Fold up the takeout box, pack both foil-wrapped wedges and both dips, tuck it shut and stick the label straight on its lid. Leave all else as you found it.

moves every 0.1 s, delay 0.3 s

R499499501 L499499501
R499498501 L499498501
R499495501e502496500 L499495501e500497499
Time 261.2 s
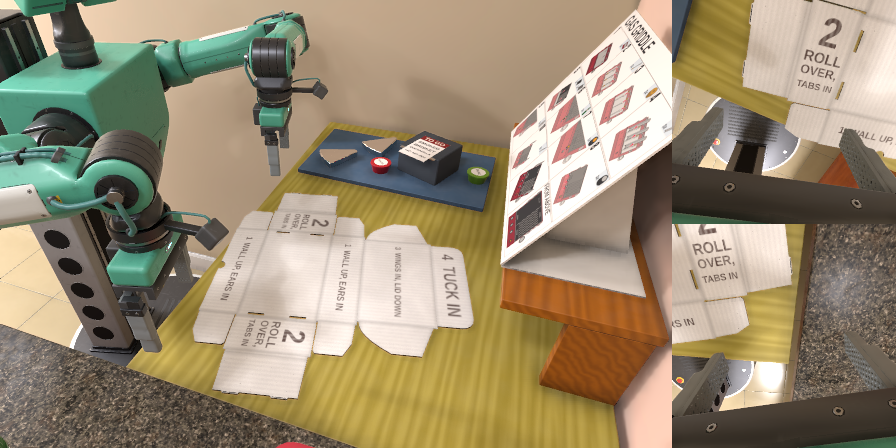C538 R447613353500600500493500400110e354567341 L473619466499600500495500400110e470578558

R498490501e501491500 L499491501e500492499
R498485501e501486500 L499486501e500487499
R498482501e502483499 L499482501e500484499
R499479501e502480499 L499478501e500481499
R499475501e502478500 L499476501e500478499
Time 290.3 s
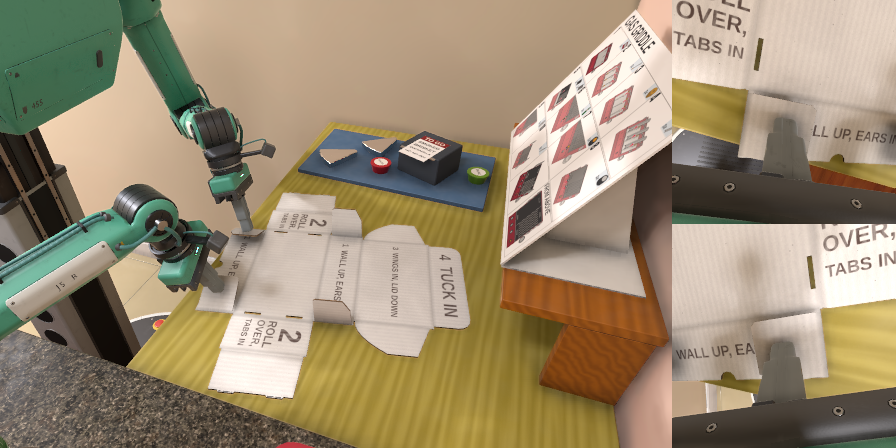C538 R449644394531593519490523403000e367604319 L456645439525594475490477403000e405623532

R488486489490503483500 L522471514508498485500e526495499
R487491488491502484500 L523474514508499486500
R487498487491502483500e470491492 L519479512507499489500
R488504488492501483500 L514484509505499492500
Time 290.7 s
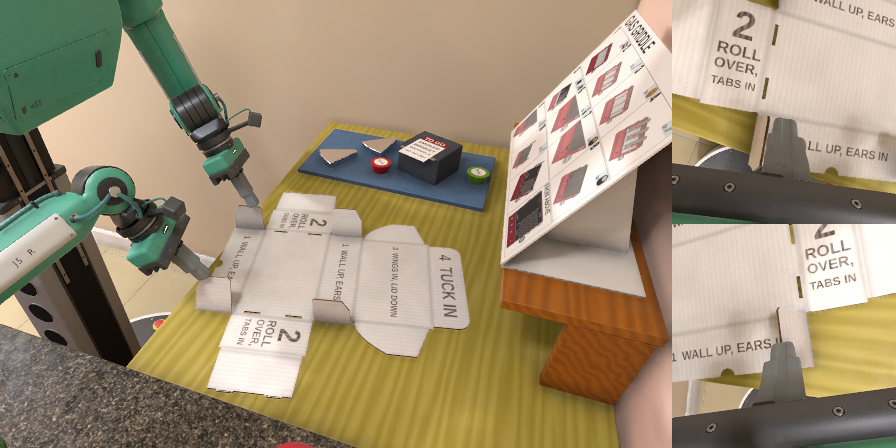C538 R445634391553585505490512401000e360604317 L461631442545588486489490401000e411623530

R490506490493501486500 L507491504502499495500
R492505493495500490500
R496503497497500494500
hold
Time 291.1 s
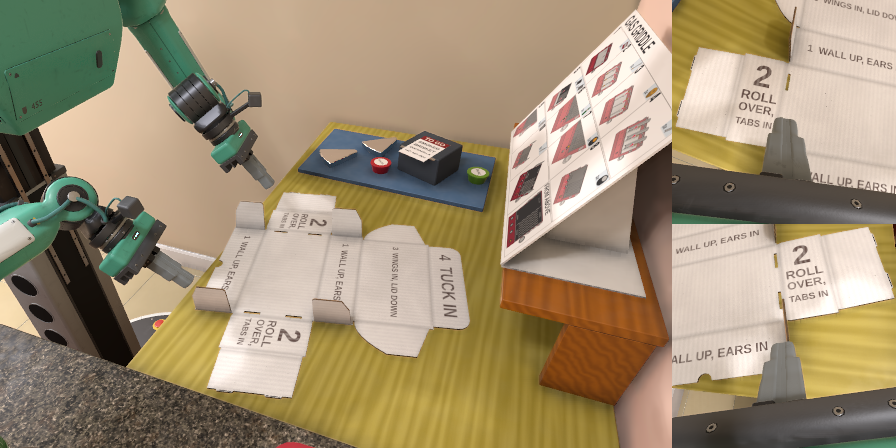C538 R440634386571570495490503401000e348600314 L469623447558581494490500401000e420621530

hold
hold
hold
hold
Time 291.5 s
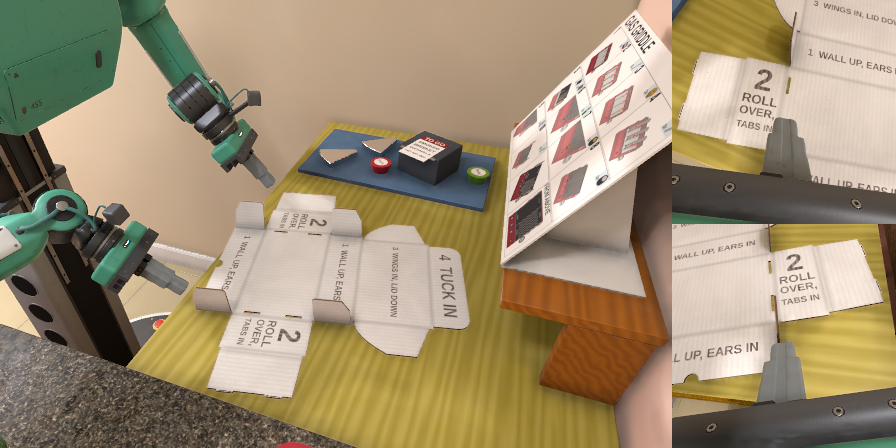C538 R438636384576564492490500401000e342599314 L469623446559581494490500400000e420621530

L498499502
hold
R499499501
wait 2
R499499501500500500527
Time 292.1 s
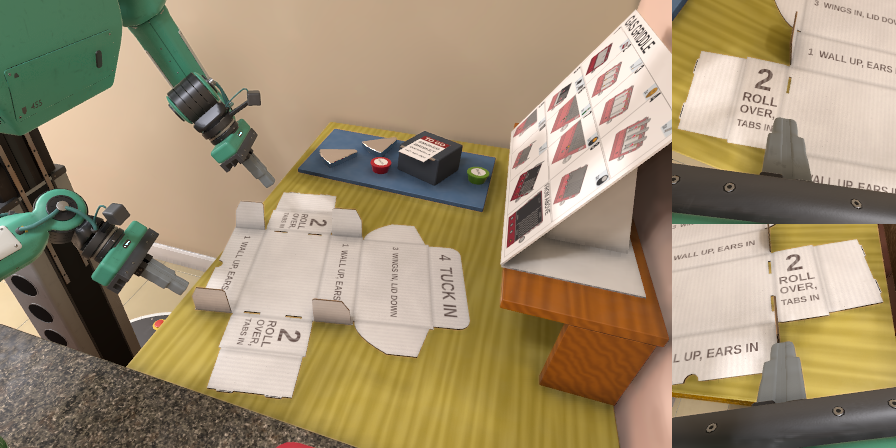C538 R438636384576564492490500401000e342599314 L469623447559581494490500400000e420621530

hold
hold
hold
R500501501
R505505502
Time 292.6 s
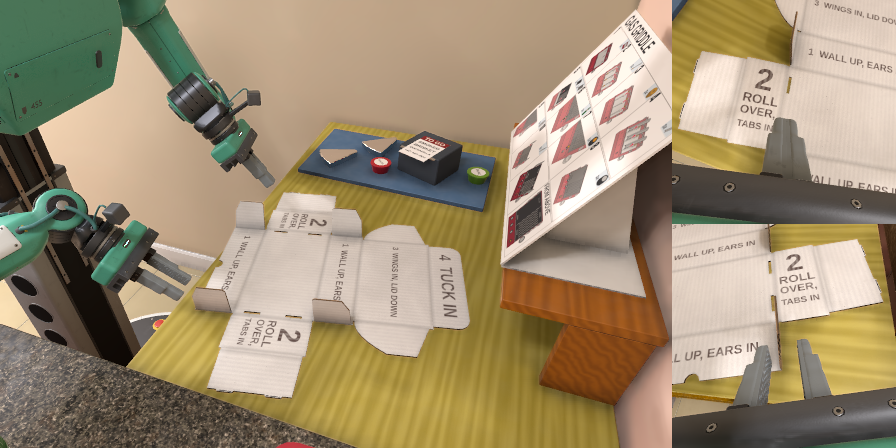C538 R438636384576564492490500401027e342599314 L469623447559581494490500400000e420621530

R511510503500501500500
R515513503
R516514503
R514512502
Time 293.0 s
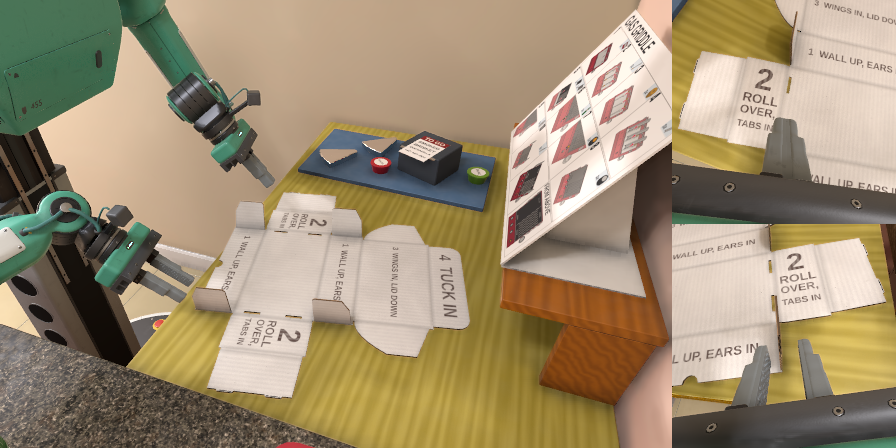C538 R440637385576564492490500401027e343600315 L469623447559581494490500400000e420621530

R512510501
R507506500
hold
hold
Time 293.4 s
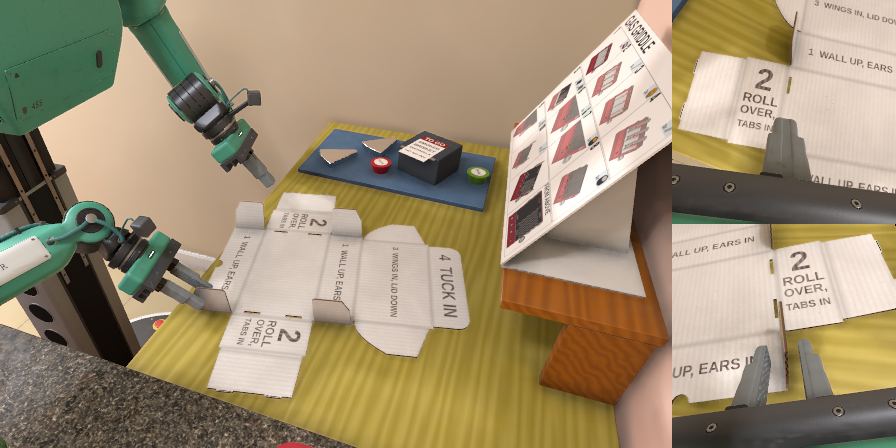C538 R447643385576564491489500401027e346604318 L469623447559581494490500400000e420621530

hold
hold
R499499501
R499499502
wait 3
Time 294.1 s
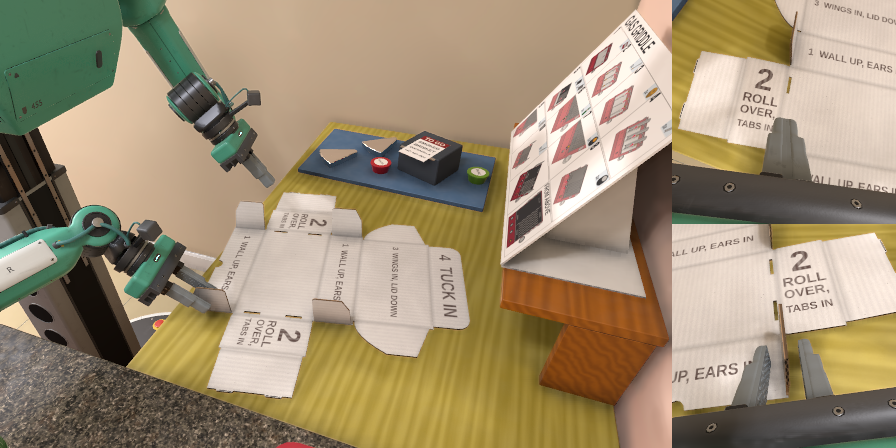C538 R448644385576564491489500401027e347604319 L469623447559581494490500400000e420621530

R499499501500500500473 L499500500500500500540
L499500500500500500540
L499499501500500500536
hold
hold
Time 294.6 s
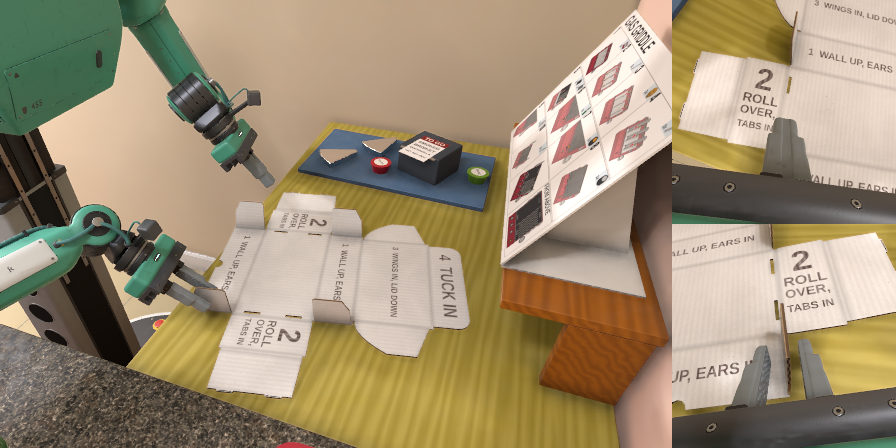C538 R448644386576564491489500401026e347605319 L469623447559581494490500400006e420621530

hold
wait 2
R500499500500500502500 L501500500
R501497500501500507500e514498496 L503500500500501498500
R503496500502500512500 L505500500500501497500
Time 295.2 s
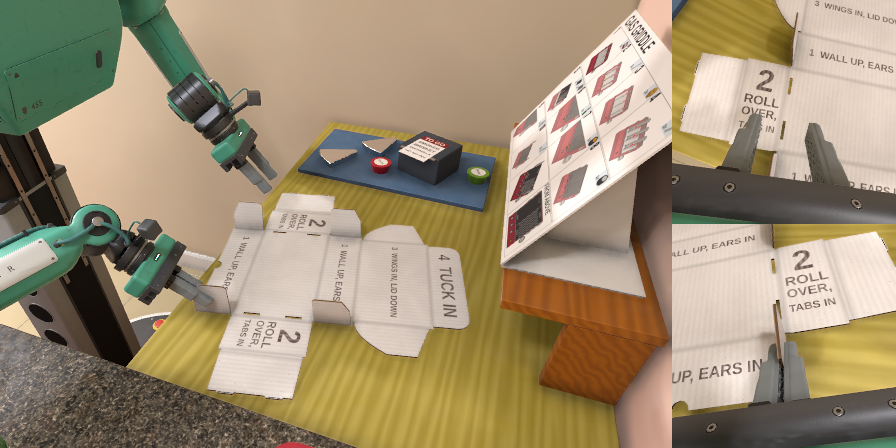C538 R448644386576564491489500401002e347605319 L469623447559581494490500400042e420621530

R505496500502500517500 L507500500499500497500
R506496500502500520500 L509500500499500496500
R506496500502500521500 L510501500499500495500
R505497500502500521500 L512501500499500495500
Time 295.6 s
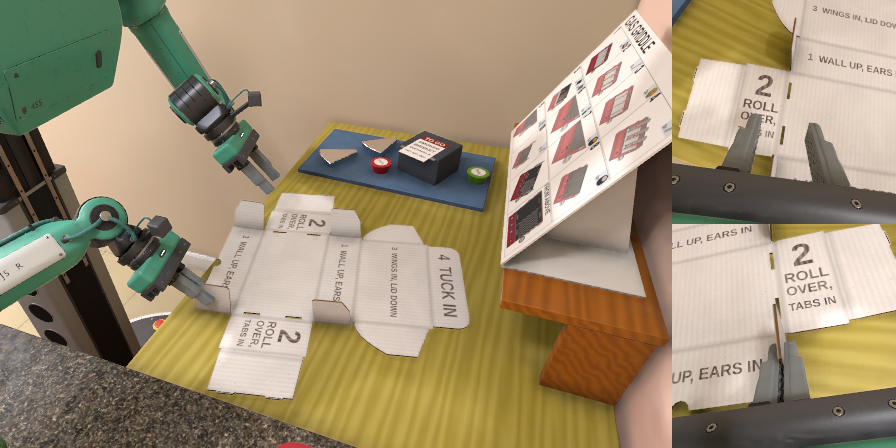C538 R449643385568573493489500401002e352604318 L471623446561579494490500401042e420620531

R506498500502500521500 L513501500499500495500
R506498500503500521500 L514500499500500494500
R506499500503500521500e535498507 L514500499499500493500
R506500500502500521500 L514501499499500494500
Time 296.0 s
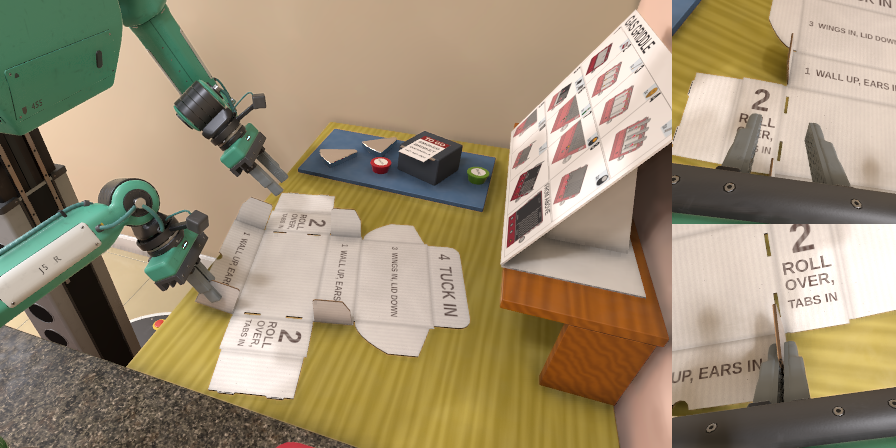C538 R452641385544590495489500401002e365605319 L476624446566575493490500401042e421620532

R507500500502500521500 L513501499499500494500
R507501500503500521500 L514501499499501494500e507496505
R507502500503500521500e534492507 L513501499499501494500e507496505
R506503500502499521500e538483500 L512501499499500494500
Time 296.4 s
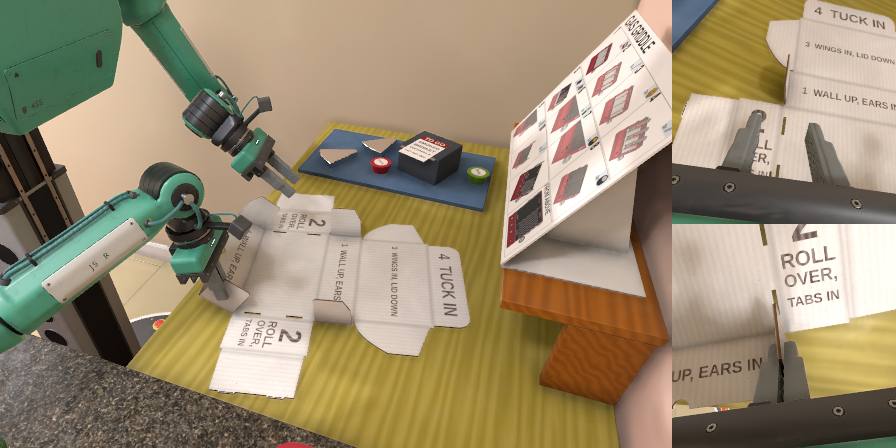C538 R455640385516599498489500401002e379604322 L482624446572569493490500401042e422618534

R506504499502500520500e538478498 L511500499499500495500
R506505499503500520500e536478499 L509500500500500496500
R506506499503500520500e534478501 L508499500500500496500
R506507499502500519500e534478504 L506500499500500497500
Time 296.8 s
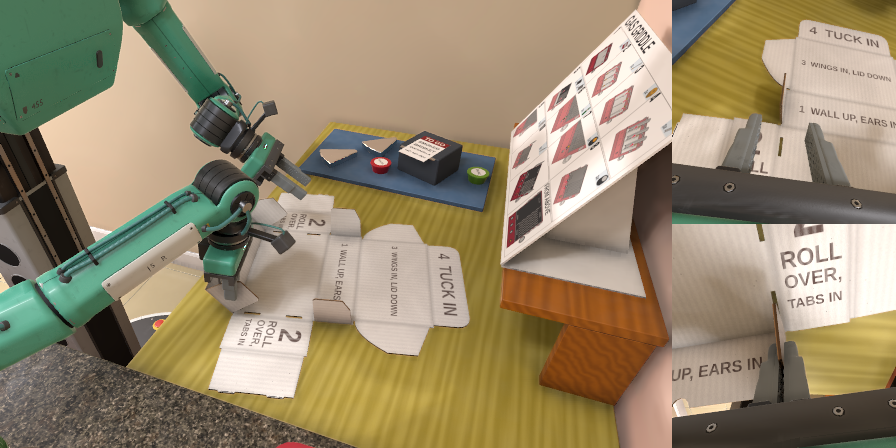C538 R458640385485599502489500401002e394601325 L488625445578562491489500401042e424617536

R505507499502500519500e532479507 L505500499499500497500
R504508499502500518500e530482509 L503506500
R503508499501500515500e525485510 L501516501
R502507499501500511500e519489509 L499526500
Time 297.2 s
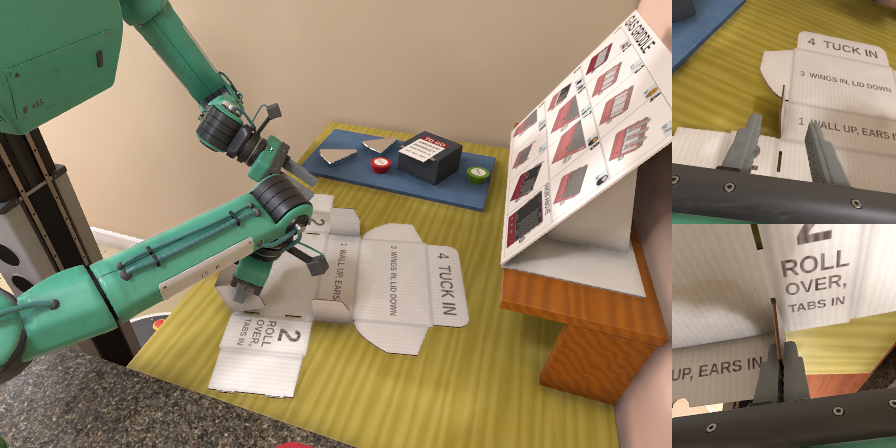C538 R461641384456590506488500401002e409591326 L491625445581558491489500401042e425617536

R501507499501500507500e513493508 L499532500
R500506499500500504500e508496505 L498533500
L499528500
L499519500
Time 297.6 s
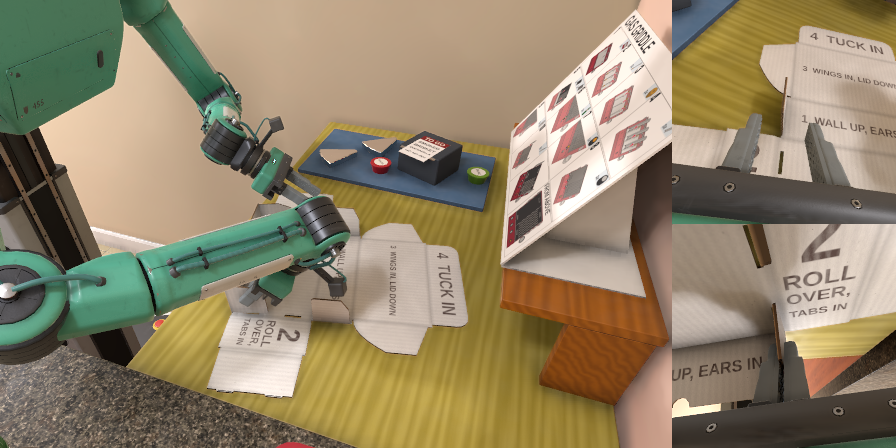C538 R463642384438578508488501401002e420584330 L492634445582557491489500401042e423617537

L499508499
hold
hold
hold
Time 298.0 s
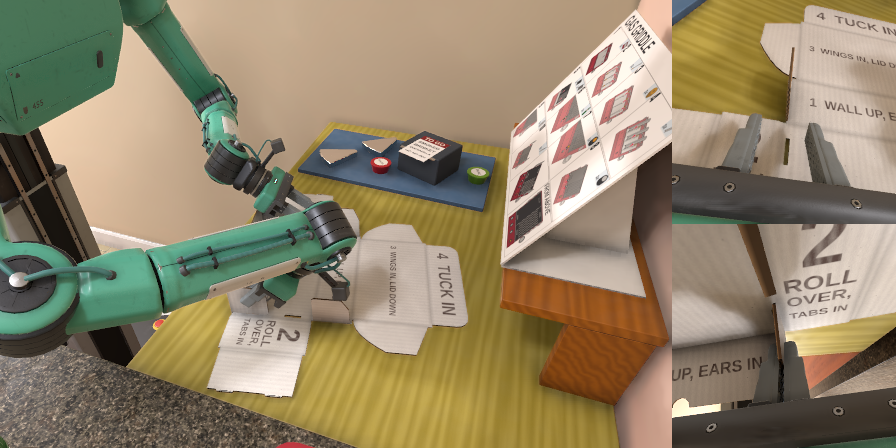C538 R463642384435576508488500401002e422583331 L492643445581557491489500401042e420618538

R508495497500499494532e506487495
R521485495499499491500e515471492
R537479493499499488500e520465495
R546480493498500487500e520472503 L499502501
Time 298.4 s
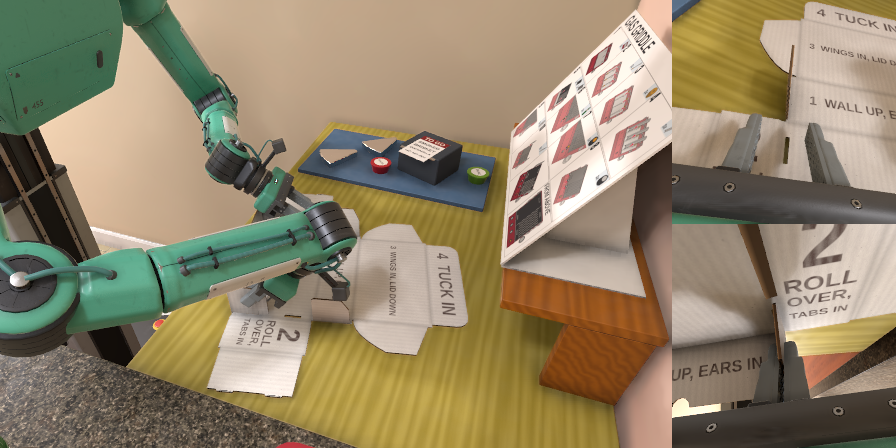C538 R464642384435576508489500401003e422583331 L492644445581558490489499401042e420618538

R551486493498500487500e521480513
R551494494499500490500e522486521
R549501495499500493500
R545507496499500495500
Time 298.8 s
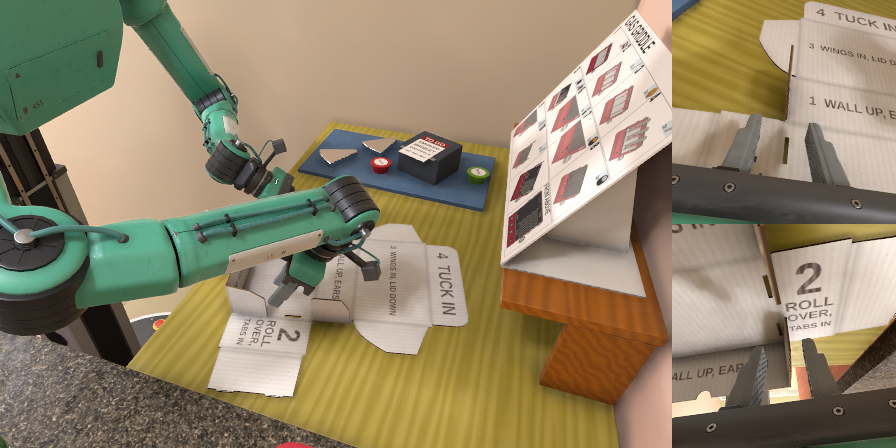C538 R480634381449586505489500401034e430571330 L492644445581558491489500401042e420618538

R538511497
R529515499500500498500
R512519501500500498500
R498520502
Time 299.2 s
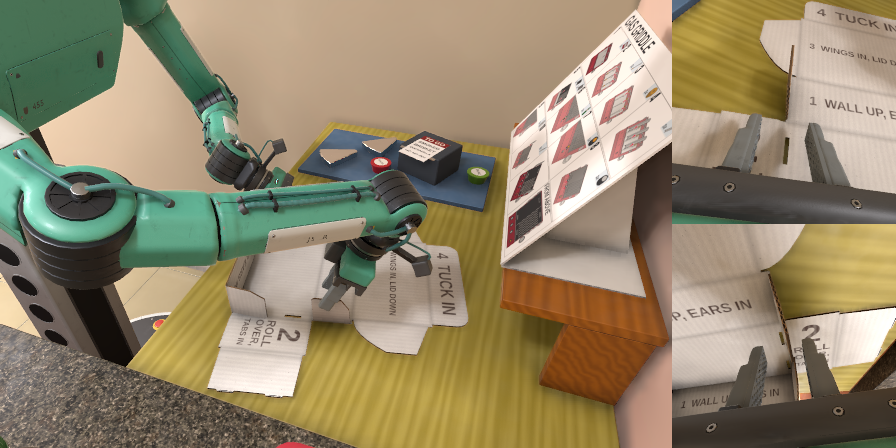C538 R500636379456590505490500401034e439566341 L492644445581558491489500401042e420618538

R493514501
hold
hold
hold
